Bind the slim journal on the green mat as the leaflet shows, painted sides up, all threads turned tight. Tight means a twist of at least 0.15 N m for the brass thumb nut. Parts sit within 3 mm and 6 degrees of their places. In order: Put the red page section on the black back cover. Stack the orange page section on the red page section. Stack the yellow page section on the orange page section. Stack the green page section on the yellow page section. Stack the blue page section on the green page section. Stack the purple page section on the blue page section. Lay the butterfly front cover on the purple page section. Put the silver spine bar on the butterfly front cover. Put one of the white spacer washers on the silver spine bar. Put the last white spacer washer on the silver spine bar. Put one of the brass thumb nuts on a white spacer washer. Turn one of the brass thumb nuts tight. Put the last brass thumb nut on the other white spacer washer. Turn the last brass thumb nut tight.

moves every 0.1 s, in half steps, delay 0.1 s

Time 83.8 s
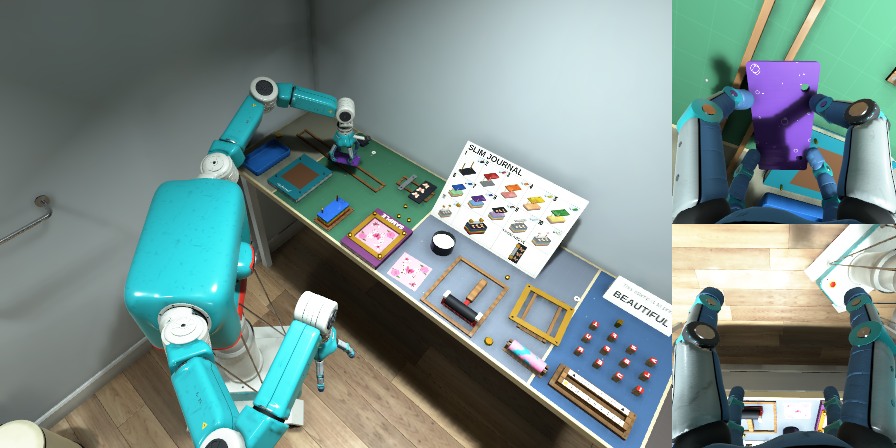C551 R493738344500600500496500600126t500427623i572500623m500572623r428500623e458701283 L512775555501600500529500404070t500539623i544500623m500456623r459500623e442701555

L492500414498586502500
L492500416500584500500
L492502414500586500500
L492500414498586500500
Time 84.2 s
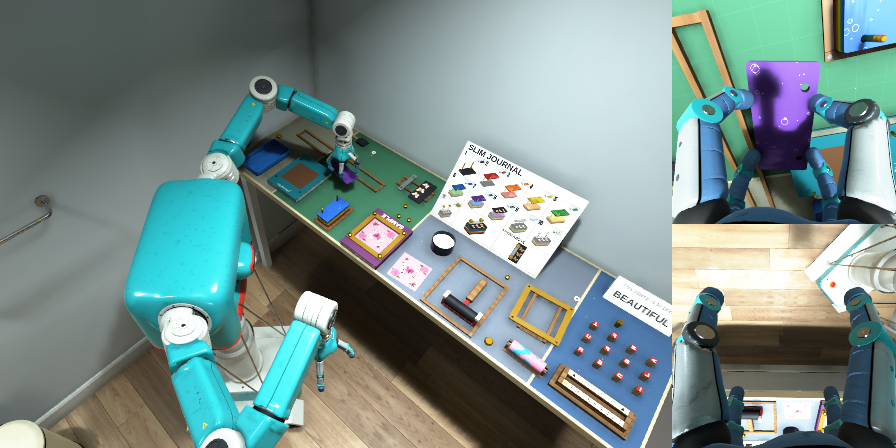C551 R493738344500600500496500600126t500427623i572500623m500572623r428500623e458701283 L511775536500600501465501406070t500539623i544500623m500456623r459500623e443701554

L492500414498586500500e523492488
L492500414500586500500
L494500414500586500500
L492502416500584502500
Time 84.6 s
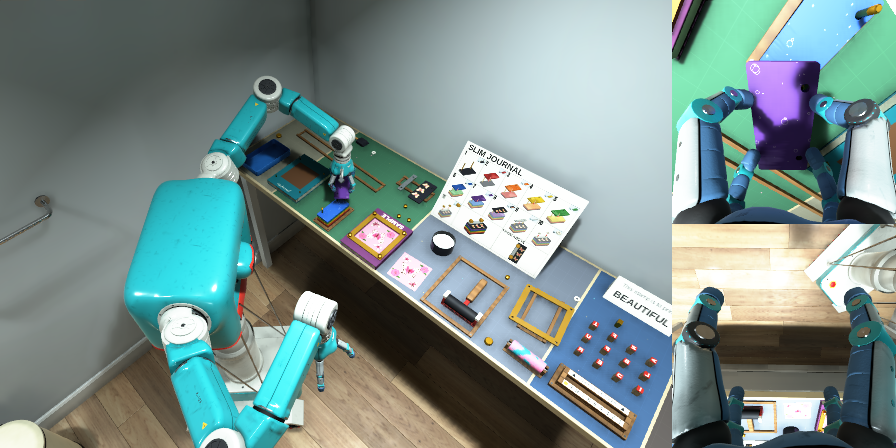C551 R493738344500600500496500600126t500427623i572500623m500572623r428500623e458701283 L509776517501600500416501447070t500539623i544500623m500456623r459500623e448700551

L493500420498580500500
L494498432498568500500
L493498450500550500500e526498481
L496498474500528500500e515492487
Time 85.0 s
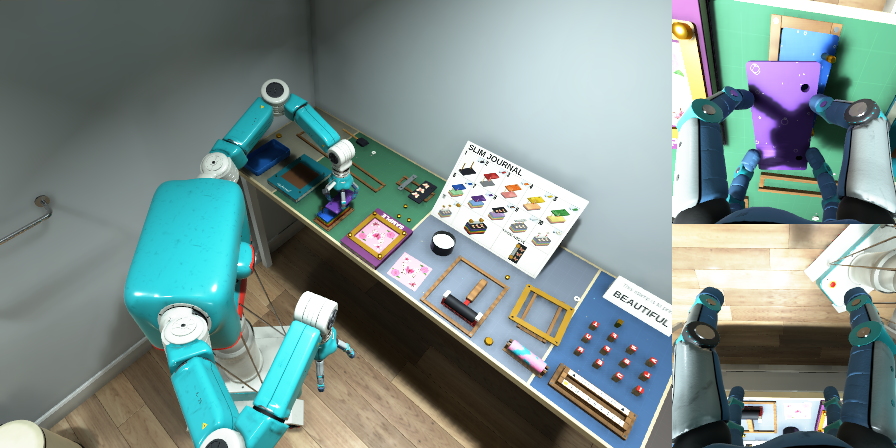C551 R493738344500600500496500600126t500427623i572500623m500572623r428500623e458701283 L508777503500600500400500494070t500539623i544500623m500456623r459500623e455700547

Le504496496
hold
hold
L500498500
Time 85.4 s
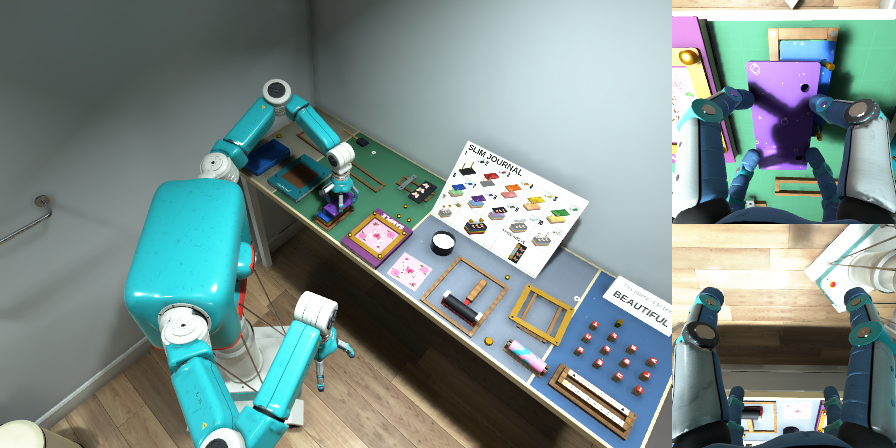C551 R493738344500600500496500600126t500427623i572500623m500572623r428500623e458701283 L508777502500600500400500499070t500539623i544500623m500456623r459500623e455699547

L496498500
L482496506
L467496509
L465500509
L472504507500498500500
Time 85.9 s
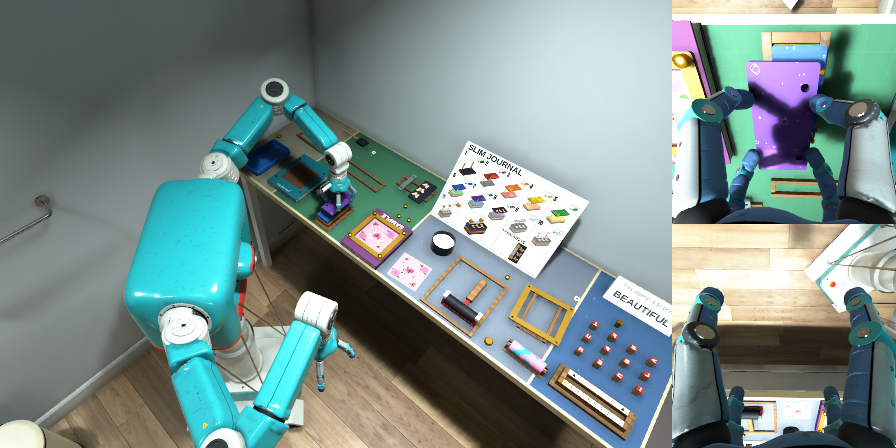C551 R493738344500600500496500600126t500427623i572500623m500572623r428500623e458701283 L503777503500600500400500498070t500539623i544500623m500456623r459500623e451699549

L486504503
L496504500
L498506500
L498506500
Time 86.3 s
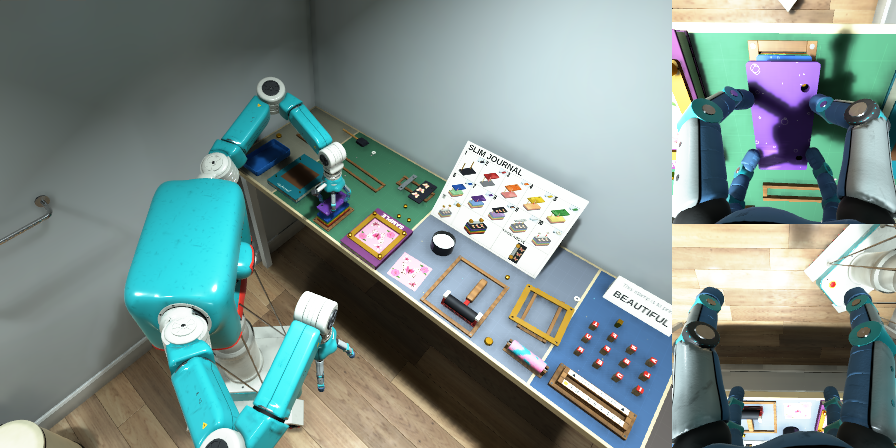C551 R493738344500600500496500600126t500427623i572500623m500572623r428500623e458701283 L501778504500600500400500497070t500539623i544500623m500456623r459500623e450700550

L498504500
L500502500
hold
L498500500
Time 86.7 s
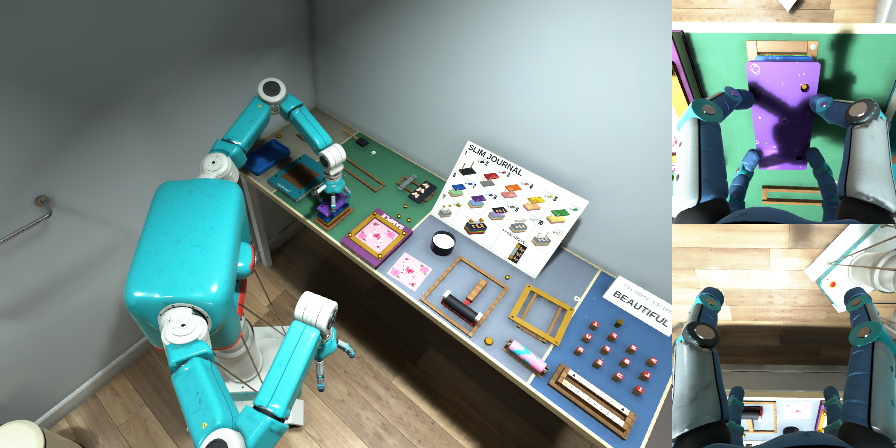C551 R493738344500600500496500600126t500427623i572500623m500572623r428500623e458701283 L501780504500600500400500497070t500539623i544500623m500456623r459500623e450700550

hold
hold
L500502502
L502506502
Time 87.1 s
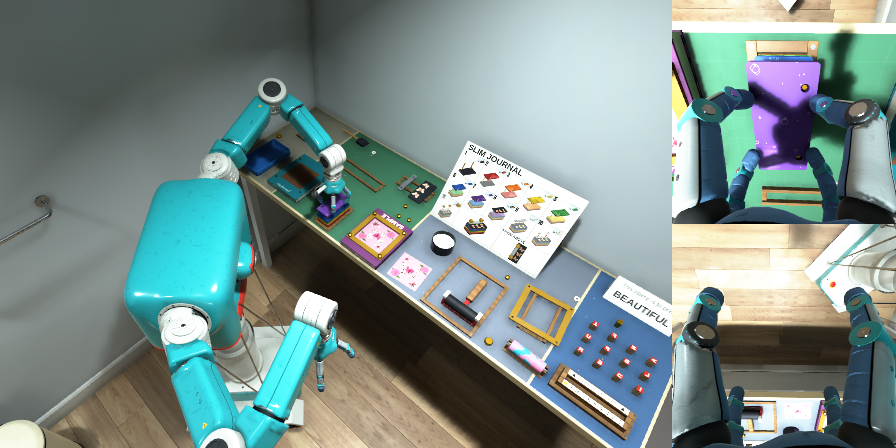C551 R493738344500600500496500600126t500427623i572500623m500572623r428500623e458701283 L501780504500600500400500497070t500539623i544500623m500456623r459500623e451701550

L498504500
L494502499
L498500498
L502500498500502500500
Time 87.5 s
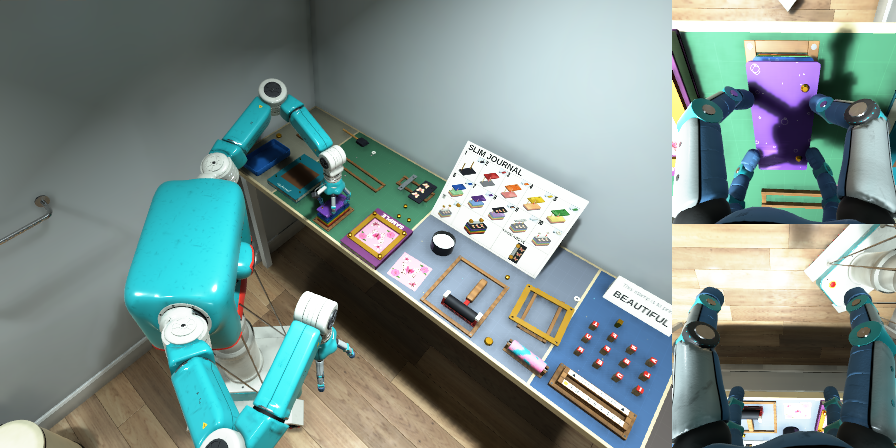C551 R493738344500600500496500600126t500427623i572500623m500572623r428500623e458701283 L501781504500600500400500497070t500539623i544500623m500456623r459500623e451701550

L500498502
L496498504500498500500
L496498500
L497500494500500500500
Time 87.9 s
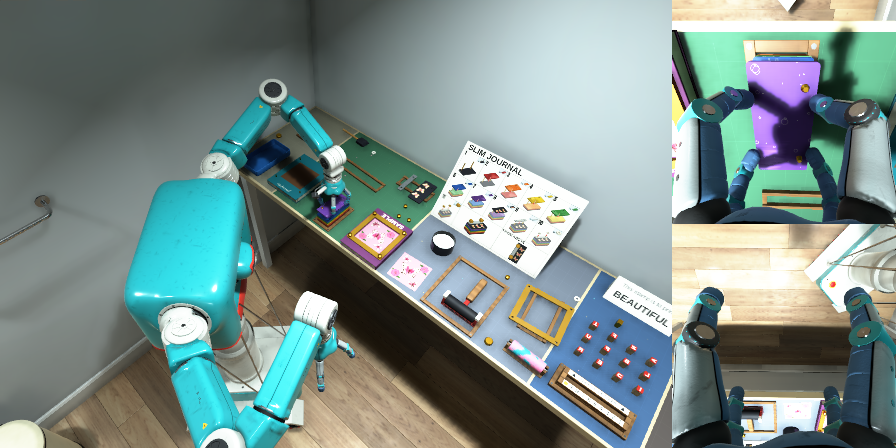C551 R493738344500600500496500600126t500427623i572500623m500572623r428500623e458701283 L501782504500600500400500497070t500539623i544500623m500456623r459500623e451701550

L500500496
L498500500
L498498502
hold
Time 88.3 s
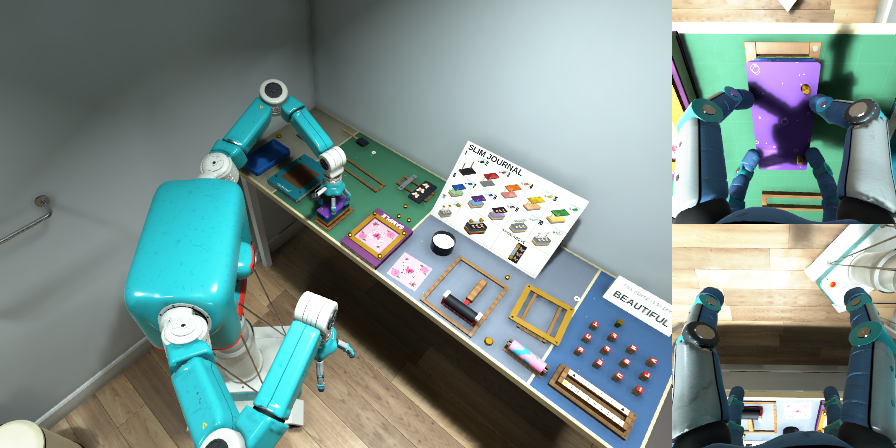C551 R493738344500600500496500600126t500427623i572500623m500572623r428500623e458701283 L501782504500600500400500498070t500539623i544500623m500456623r459500623e451702550

hold
hold
L500508500
L498520500
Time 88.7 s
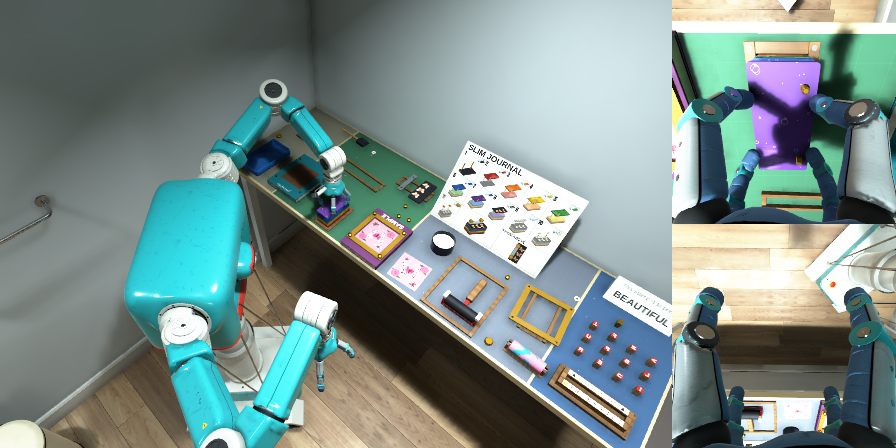C551 R493738344500600500496500600126t500427623i572500623m500572623r428500623e458701283 L501783504500600500400500498070t500539623i544500623m500456623r459500623e451702550

L498520500
L498510500
L500504500
hold
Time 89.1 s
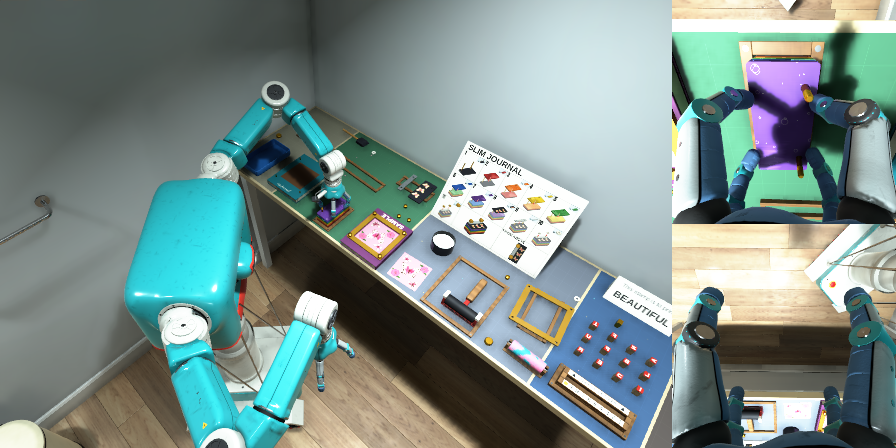C551 R493738344500600500496500600126t500427623i572500623m500572623r428500623e458701283 L501786504500600500400500498070t500539623i544500623m500456623r459500623e452703550

hold
R508514495500518500500t500504500i496500500m500496500r504500500 L498498500m500539487
R519530492500540500500t500512500i488500500m500488500r512500500 L498496500t500483495i471500492m500529493r528500492
R531546487502558500500t500512500 L498496500t500501500i492500500m500508500r506500500
R537558485502570500500t500510499i490500499m500490499r510500499e502516496 Lt500513500i508500500m500493500r490500500
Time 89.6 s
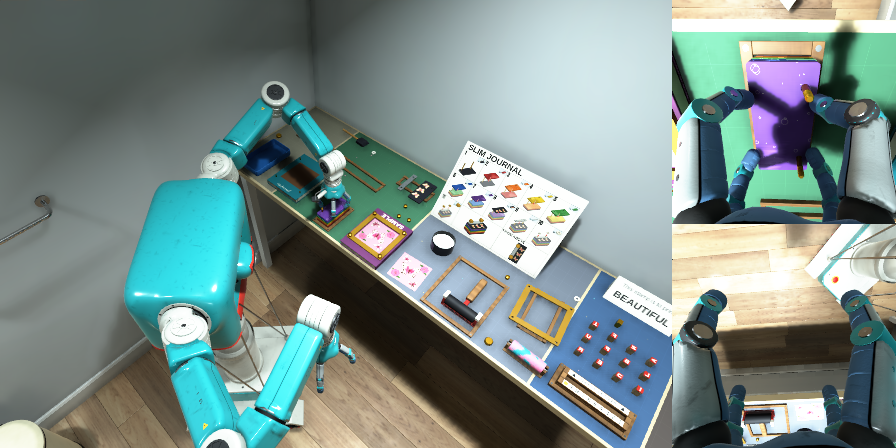C551 R496743343500600500516500599115t500436624i564500624m500564624r436500624e458703283 L501786504500600500400500498070t500539623i544500623m500456623r459500623e452703550

R537562483500576500500t500506499i491500499m500491499r509500499e504514498 L498494500t500515500i510500500m500490500r487500500
R539562482500576500500t500505500i496500500m500496500r504500500 L498490500t500514500i513500500m500488500r486500500
R539562482500576500500t500502500 L500474500t500505500i506500500m500494500r493500500
R539562482500576498500t500505501i484500500m500484500r516500500 L500454500r498500500
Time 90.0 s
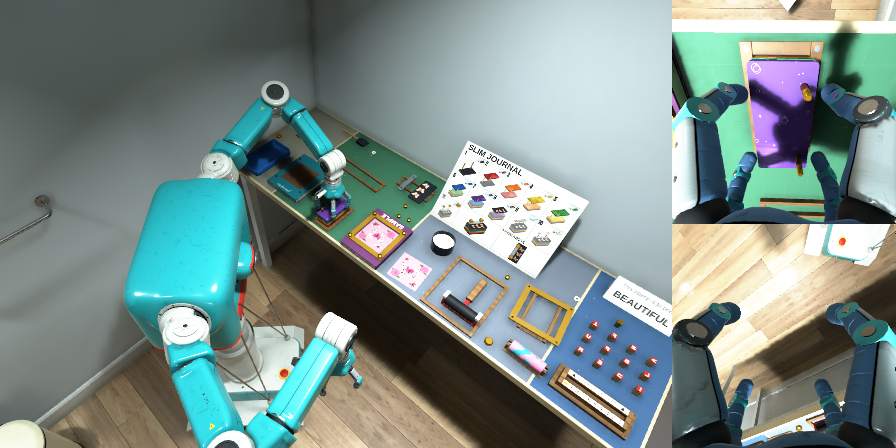C551 R505757340499600500566500575098t500444623i556500623m500556623r444500623e460707282 L501785504500600500400500497094t500554623i553500624m500447623r447500623e452702550

R539562484500578498500t500498500i497500500m500497500r503500500 L498432500t500499500
R537560485500574500500t500502500i495500500m500495500r505500500 L498416500i499500500m500501500e480470500
R529546485500560500500t500501500i506500500m500506500r494500500 L500408500e480466498
R519532490500542498500i504500500m500504500 L500408500e482470498
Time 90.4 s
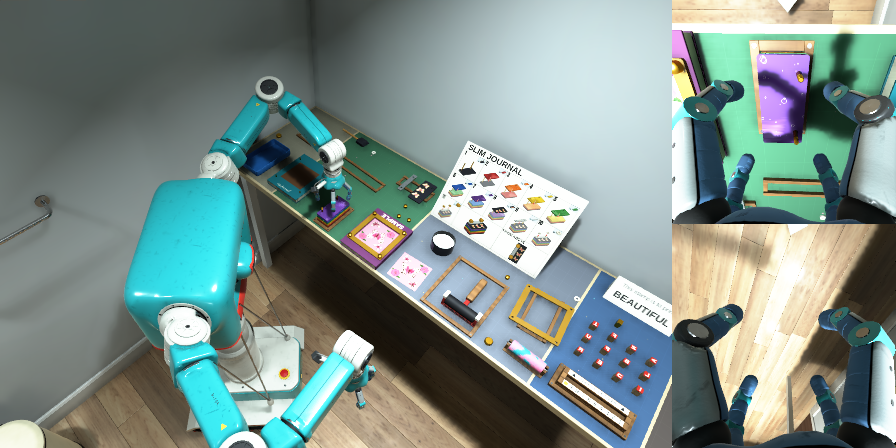C551 R513771336499600500596501529090t500446623i549500623m500549623r451500623e464713284 L501770504500600500400500498094t500553623i554500624m500446623r446500623e447696550

R510516495500522498500 L498410500e484474497
L498414500
L500430498
L500450498
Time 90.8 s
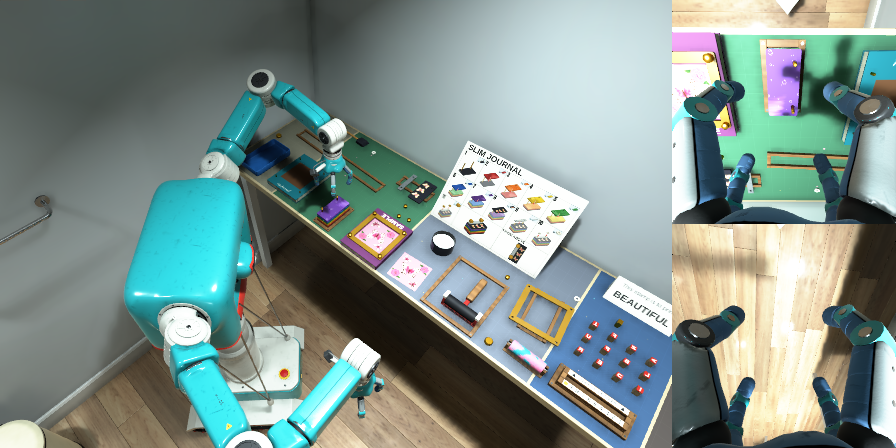C551 R515774335500600500599500515092t500447623i553500623m500553623r447500623e464714284 L501751504500600500400500498093t500553623i553500624m500447623r446500623e444691550

L498474500
hold
hold
hold
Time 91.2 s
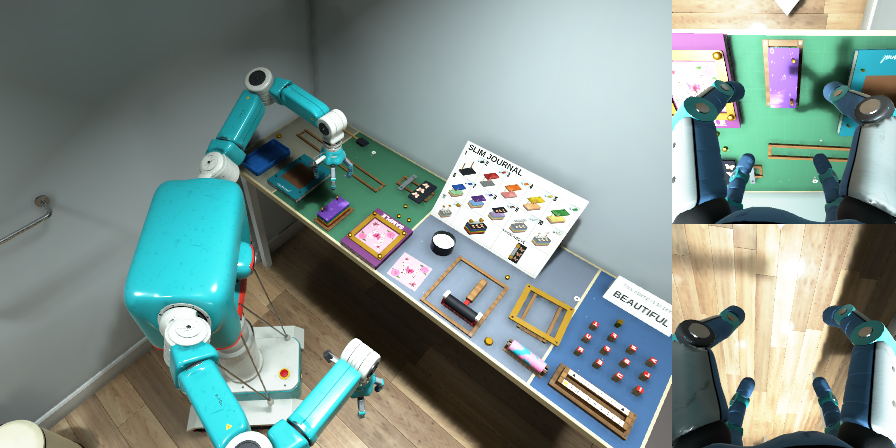C551 R515774335500600500599500515092t500447623i553500623m500553623r447500623e464714284 L501747504500600500400500498093t500553623i553500624m500447623r446500623e444691550

B503500500
B512500500
L502498500 B524500499
B536500499
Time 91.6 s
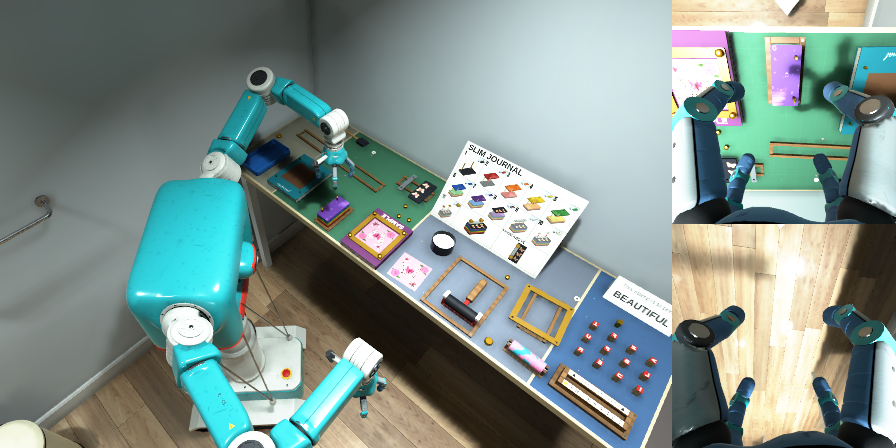C551 R520774335500600500599500515092t500447623i553500623m500553623r447500623e469714284 L506746504500600500400500498093t500553623i553500624m500447623r446500623e449691550

B546500498
B555500498
B561500497
B563500496
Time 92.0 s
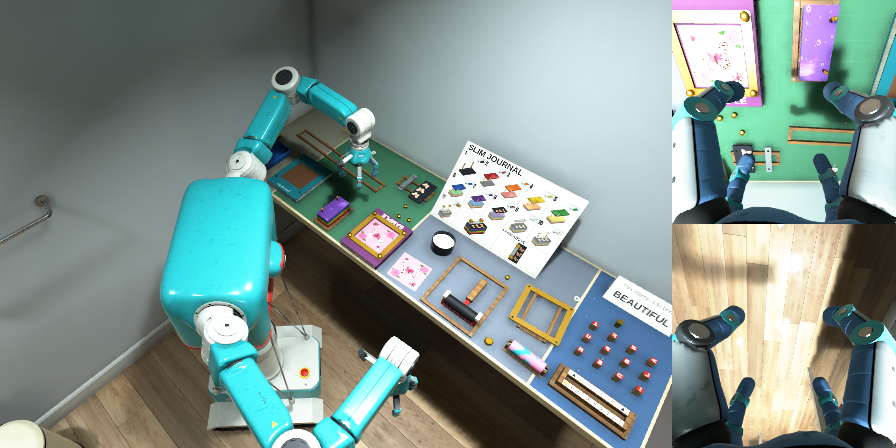C551 R543774336500600500599500515092t500447623i553500623m500553623r447500623e492714285 L529747505500600500400500498093t500553623i553500624m500447623r446500623e472691551

B563499497
B559499498
B553499500
B545499501
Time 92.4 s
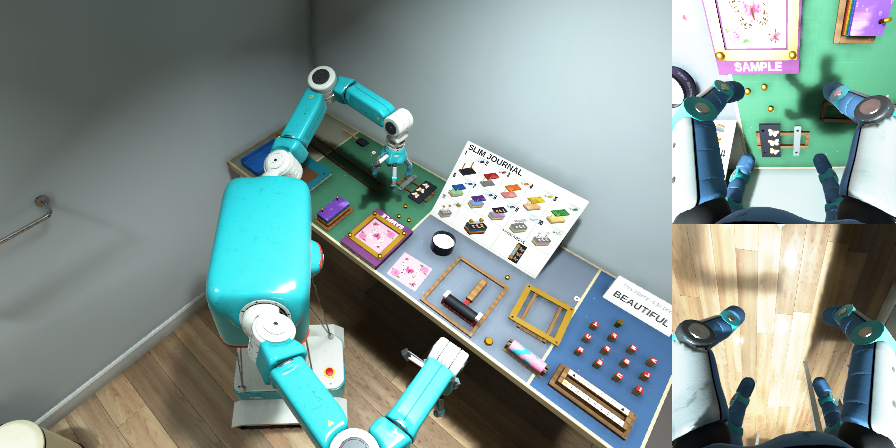C551 R568774335500600500599500514092t500447623i553500623m500553623r447500623e516714285 L556747505500600500400500499093t500553623i553500624m500447623r446500623e499691551

B534499502
B522499503
hold
B502499507
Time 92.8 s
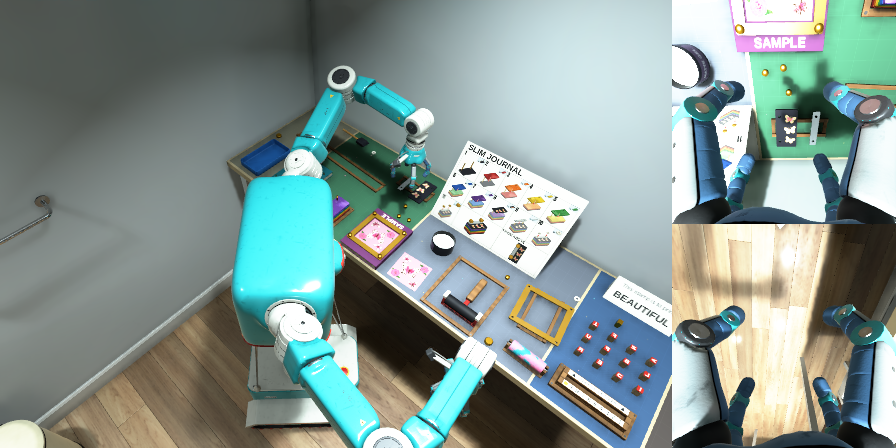C551 R578774336500600500599500514092t500447623i553500623m500553623r447500623e526714285 L566747505500600500400500499093t500553623i553500624m500447623r446500623e509691551

B499499511
B499500518
B499500525
R500496502 B498501532
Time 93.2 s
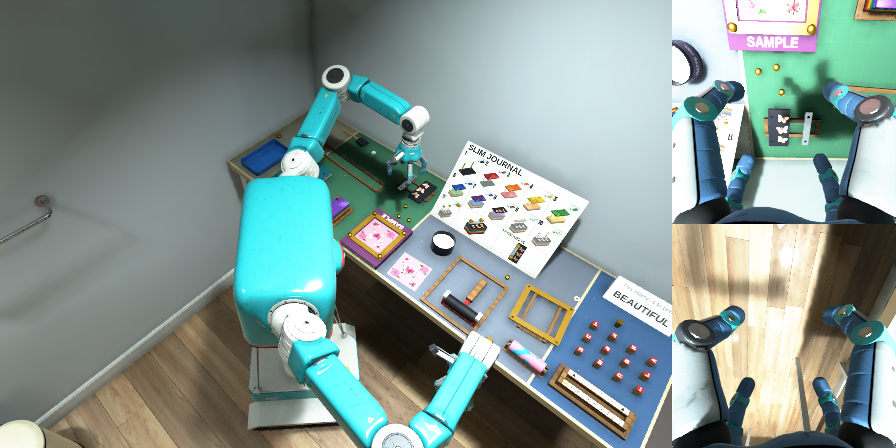C551 R582774341500600500598500519092t500447623i553500623m500553623r447500623e532714288 L561747509500600500400500494093t500553623i553500624m500447623r446500623e502691553

B498502538
L496498500 B498503545
L498498502 B498505551
R500500502 B499506558
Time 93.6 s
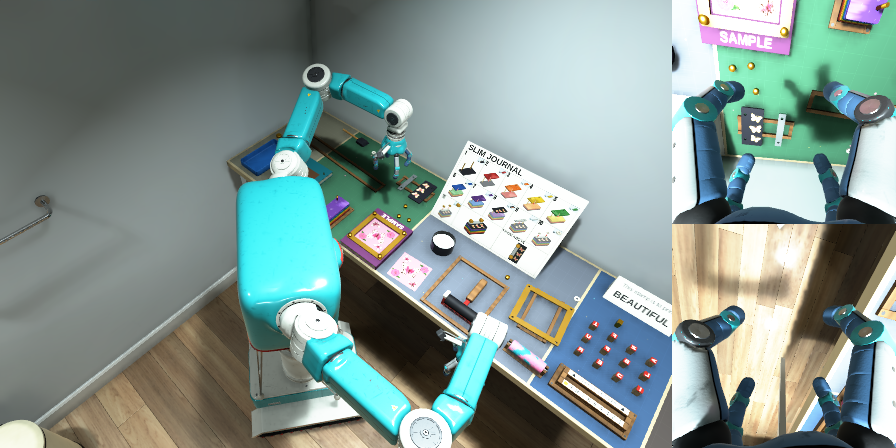C551 R590774355500600500595500531092t500447623i553500623m500553623r447500623e548714296 L548747519500600500402500481093t500553623i553500624m500447623r446500623e484691555

B499508562
B498509567
L498498500 B498511571
B497514574
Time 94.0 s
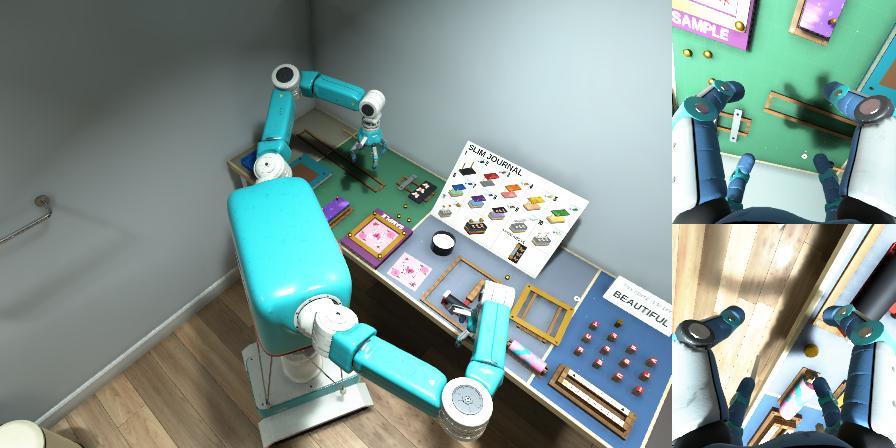C551 R600774379500600500587500549092t500447623i553500623m500553623r447500623e571714313 L526746531500600500407500462093t500553623i553500624m500447623r446500623e457691554

R500496502 B496516575
B496519577
B496522580
B496524580
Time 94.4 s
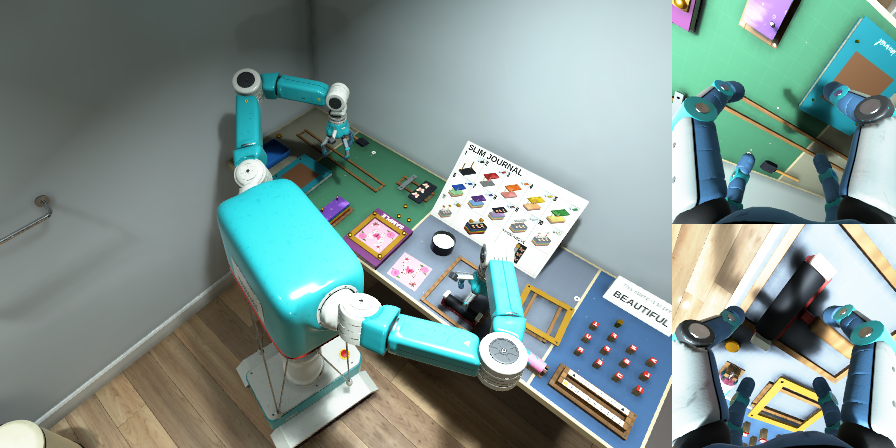C551 R606774410500600500573500569092t500447623i553500623m500553623r447500623e594714339 L498747540500600500419500441093t500553623i553500624m500447623r446500623e425691545

B495527578
B495530577
R500498500 L500498500 B495533576
L498498502 B495536578
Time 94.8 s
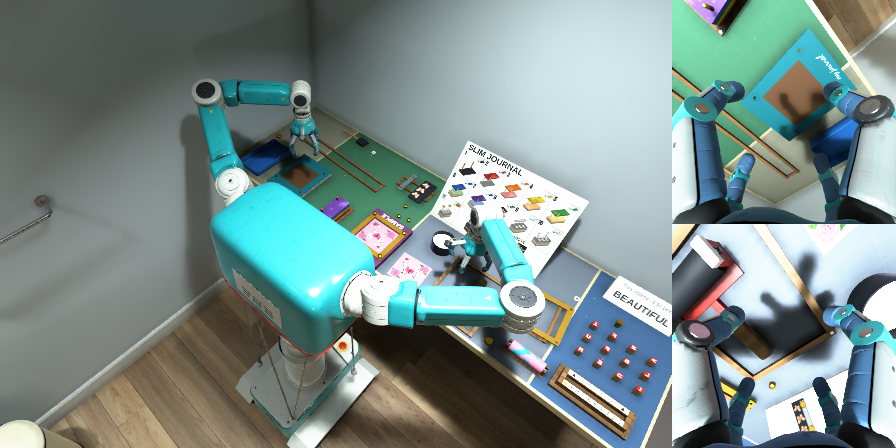C551 R605774443500600500554500584092t500447623i553500623m500553623r447500623e610714371 L468747542500600500436500423093t500553623i553500624m500447623r446500623e396691529

B495538575
B496541577
B497543582
R496498502 B499545581
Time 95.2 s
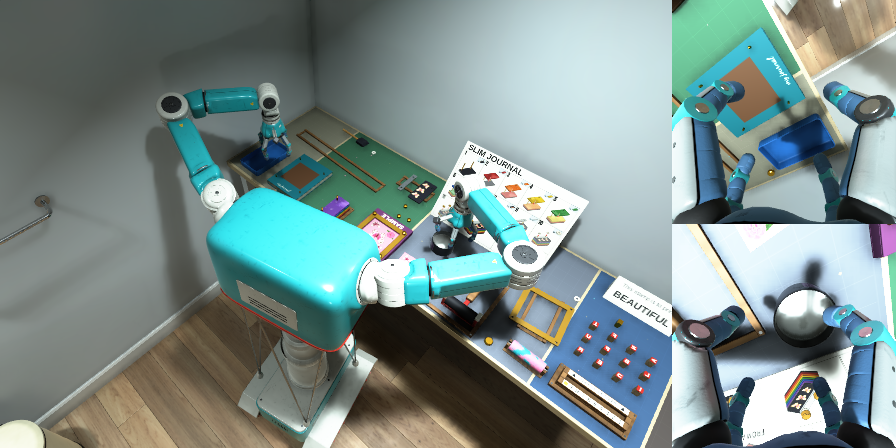C551 R597774468500600500535500594092t500447623i553500623m500553623r447500623e617714399 L442747537500600500453500412093t500553623i553500624m500447623r446500623e375691510

B502548573
B504550566
B506552544
R504500498 B506554527
